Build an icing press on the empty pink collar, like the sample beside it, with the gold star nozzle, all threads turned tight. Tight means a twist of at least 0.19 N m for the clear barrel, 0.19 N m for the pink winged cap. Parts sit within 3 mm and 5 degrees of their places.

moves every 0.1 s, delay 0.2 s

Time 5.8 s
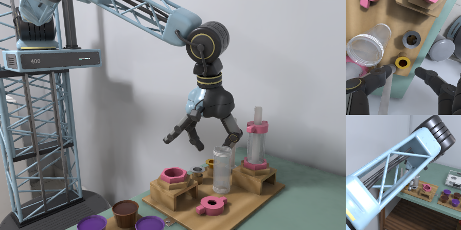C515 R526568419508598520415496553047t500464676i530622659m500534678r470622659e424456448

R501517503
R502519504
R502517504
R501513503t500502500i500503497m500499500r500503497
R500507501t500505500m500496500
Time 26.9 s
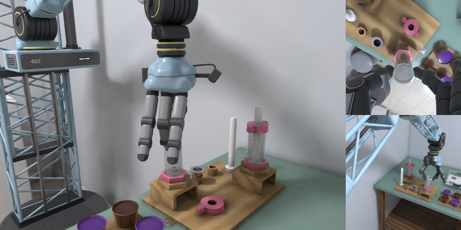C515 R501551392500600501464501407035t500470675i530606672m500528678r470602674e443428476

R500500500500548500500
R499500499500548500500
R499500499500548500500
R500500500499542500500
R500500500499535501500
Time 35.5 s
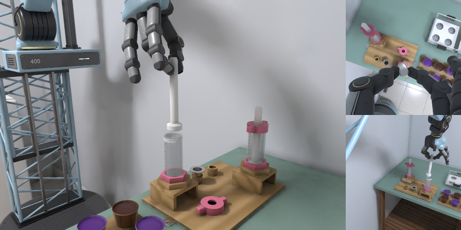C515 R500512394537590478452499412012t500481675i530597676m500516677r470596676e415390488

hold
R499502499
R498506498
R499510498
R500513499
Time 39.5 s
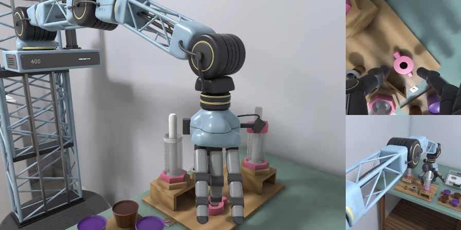C515 R522576381500600500495500400056t500459676i530625657m500539678r470624657e447477463

R500503499
R500506499
R500512500
R500514500
R499514500
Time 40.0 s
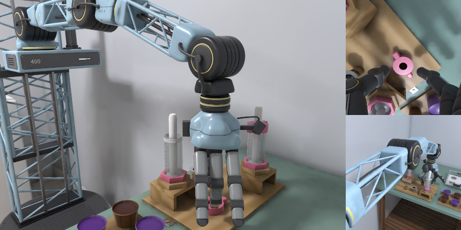C515 R522578380500600500495500400056t500459676i530625657m500539678r470624657e446478463

R500511499t500501500m500499500
R500508500t500505500m500495500
R500505501t500508500m500492500
R500501500t500510500m500490500
Rt500505499i500499501m500493498r500499501
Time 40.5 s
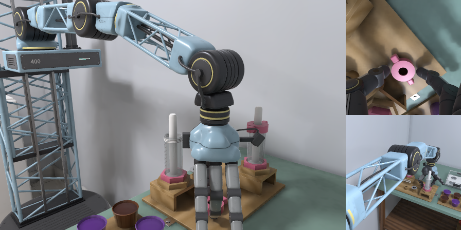C515 R521584380500600500495500400052t500461676i530625657m500536678r470624657e446484463

Rt500510497i500496504m500482495r500493506
Rt500517495i500492507m500471490
R500498500t500519494i500491507m500471490r500492506
R500487500t500521494i500492507m500469489r500492506
R500474501i500492506r500492506
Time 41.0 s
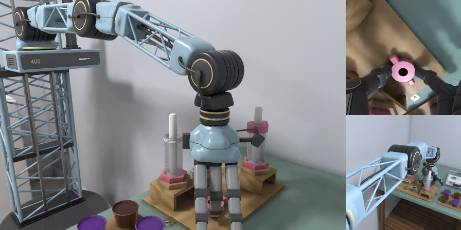C515 R521584380500600500495500400043t500465675i530620661m500532677r470619662e446484463

R500459503i500492505r500492505
R501452506500497500500i500492505r500492505
R501453507500485500500i500493504r500492505
R500460508500472501500i500493504r500492505
R500467507500462501500i500493504r500492504
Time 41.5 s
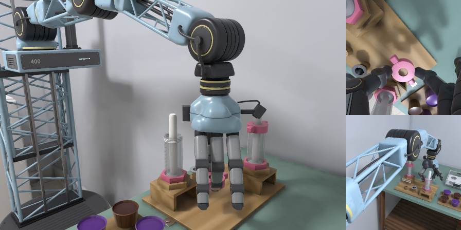C515 R522567382501600500499500400043t500466675i530607670m500532677r470607670e447469464

R501469508500457500500
R500470508500455500500i500495502r500496502
R499471509500454500500r500496502
R500473509501454501500
R500474509501454501500i500497501
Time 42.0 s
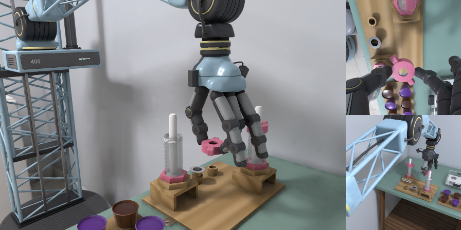C515 R522550386501600499565499424043t500466675i530598675m500532677r470598675e444451466

R499475508500454500500
R498474508500453500500
R498475509500453500500
R498477510500454500500
R497477510500454500500
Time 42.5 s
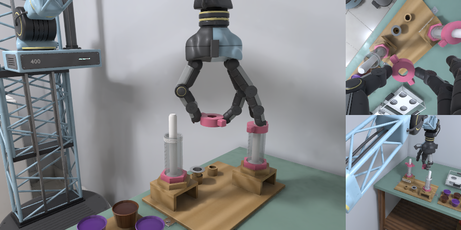C515 R521536391500600499600500498043t500466675i530595676m500532677r470595676e440439466

R496476510501453501500
R495476510501453501500
R493478510500454500500
R490478510500454499500
R484482508500454500500
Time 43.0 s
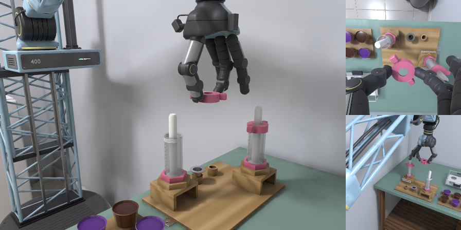C515 R520524396500600500568500573043t500466675i530595676m500532677r470595676e433429466

R480489504501454500500
R477499499501455500500
R476507495500455500500
R478514492500455500500
R480518491501456500500
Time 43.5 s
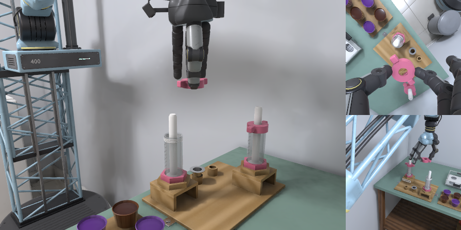C515 R511519398500600500500500600043t500466675i530595676m500532677r470595676e422419464

R482522489501460500500
R485523490500466500500
R491517494500477500500
R496507497500490500500
hold
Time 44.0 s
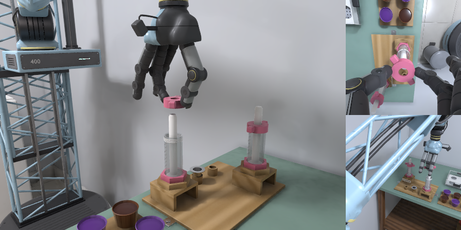C515 R501529393500600500429500571043t500466675i530595676m500532677r470595676e412422455

hold
R500502500
R499505500
R499509500
R499512500
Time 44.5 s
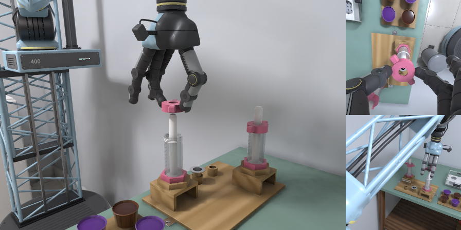C515 R500530392500600500426500567043t500466675i530595676m500532677r470595676e411423454

R500517500
R500520501
R500522501
R500522500
R500519500
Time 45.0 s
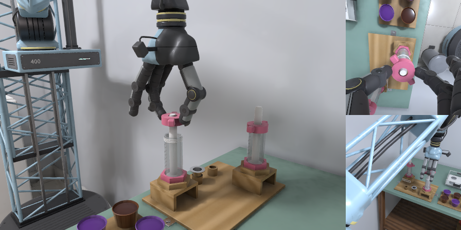C515 R500539392500600500426500568043t500466675i530595676m500532677r470595676e412426453

R500513500499499500500
R500506500
R500503500
R500502500
hold
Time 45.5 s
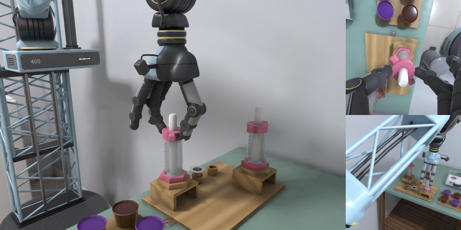C515 R500546392500600499426500567043t500466675i530595676m500532677r470595676e413430451

hold
hold
R500500500500514500500
R500500500500528500500
R500500500500539500500
R500500500500544500500
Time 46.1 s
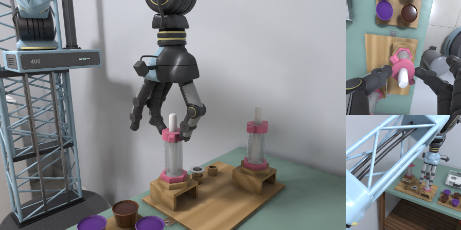C515 R500546392500600500430500572043t500466675i530595676m500532677r470595676e414430452

R500500500500546500500
R500500500500547500500
R500501500500548500500
R499501500500548500500
R500500500500548501500
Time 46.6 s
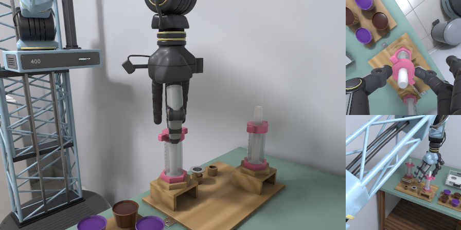C515 R500546392500600500500500600043t500466675i530595676m500532677r470595676e419427456

R499501499500549501500
R500501499500549500500
R499500500500548500500
R499501500500548501500
R500501500500548501500
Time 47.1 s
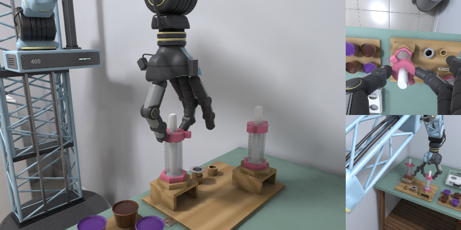C515 R501547392500600500577500564042t500466675i530595676m500532677r470595676e425425462

R500501499499548501500
R499501499499548500500
R499501500500548500500
R499501500500549500500
R500501499500549501500
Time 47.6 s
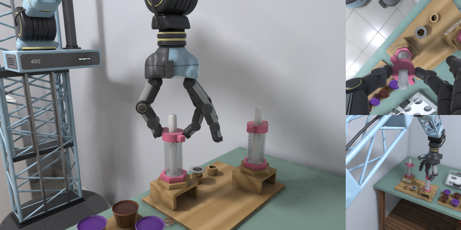C515 R501547392500600500598500483043t500466675i530595676m500532677r470595676e432424468

R500501499500548501500
R500501500500548500500
R499501500500548500500
R499501500500548500500
R500501500500548500500
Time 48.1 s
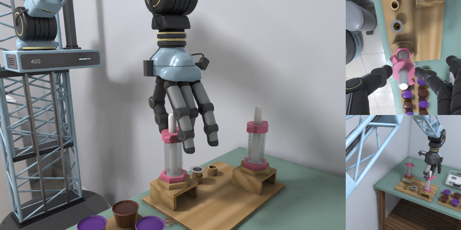C515 R501547392500600500550500413042t500466675i530595676m500532677r470595676e438425474

R500501500500548500500
R500501499500548500500
R500501499499549501500
R499501499499549501500
R500501500500548500500
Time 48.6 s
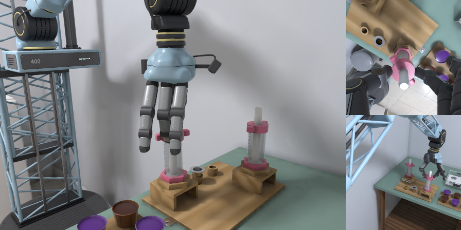C515 R500547392500600500474500403042t500466675i530595676m500532677r470595676e444426479

R499501499500548500500
R499501499500547500500
R500501500499546500500
R500501500499546500500
R499501500500547501500
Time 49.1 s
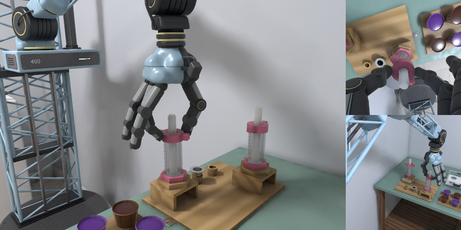C515 R500547392500600500406500466042t500466675i530595676m500532677r470595676e450430484

R500501500500547500500t500510498m500484496
R500501499500546500500t500499500m500499500
R500500500500542500500m500501500
R500501500500527500500
R500500500t500499500
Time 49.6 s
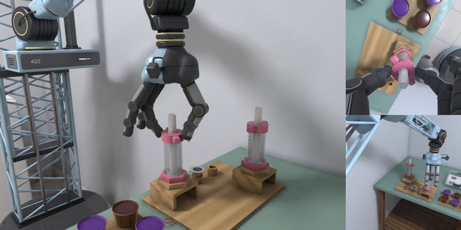C515 R500547392500600500412500547044t500465676i530595676m500533678r470595676e455433489

R499494499500499500500m500501500
R500489499500493500500t500495500i500502499m500505500r500502499e500496503
R500486500500487500500t500493500i500515492m500507500r500515492e499494502
R500489501500480500500t500494500i500517491r500519489e496492500
R500494500500468500500t500497500i500516490m500503500r500519489e492491495
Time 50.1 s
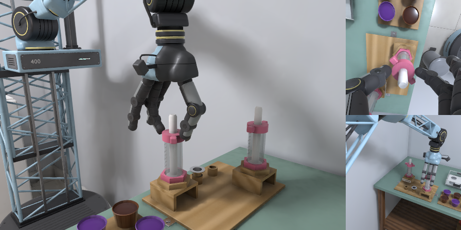C515 R500546392500600500424500565048t500463676i530595676m500535678r470595676e456433491

R500498500500459500500i500515489r500515489
R500499500500454500500i500513490r500512491
R500500500500453500500i500509494r500508493
R500500500500453500500i500505496
R500500500500454500500i500502498r500502498
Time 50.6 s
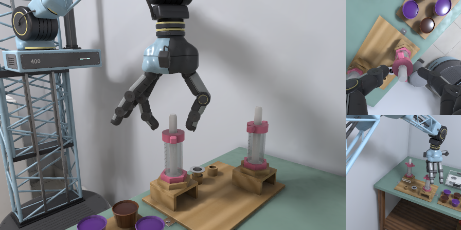C515 R500542392500600500400500510059t500458675i530619661m500540678r470620661e453429488

R500500501500454500500
R500500501500454500500
R500499501500453500500i500501499
R500499500500453500500
R500500500500453500500
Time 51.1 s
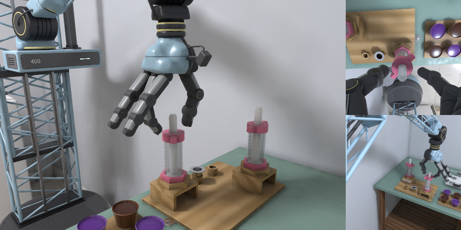C515 R500542392500600500427500432059t500458675i530624657m500540678r470624657e447426483

R499501500501453500500
R500500500501452500500
R500499500500452500500
R500499500500452500500
R500500501500451500500
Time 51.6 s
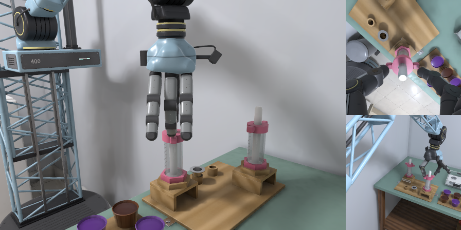C515 R500542392500600500504500400059t500458675i530624657m500540678r470624657e441423478

R499501500500452500500
R499507500501461500500e492502491
R500513500501472500500m500499500e497507492
R501516500500483500500t500504500m500496500
R500513500500491499500t500507500m500492500
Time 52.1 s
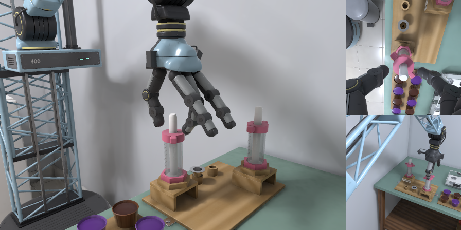C515 R500542392500600499573500432059t500458675i530624657m500540678r470624657e435422472

R500506501t500511500m500490500
R500503500500499500500t500501500m500498500
Rt500506499i500497503m500490498r500497503
Rt500512497i500495505m500479494r500493506
R499500500500501500500t500520494i500493506m500471490
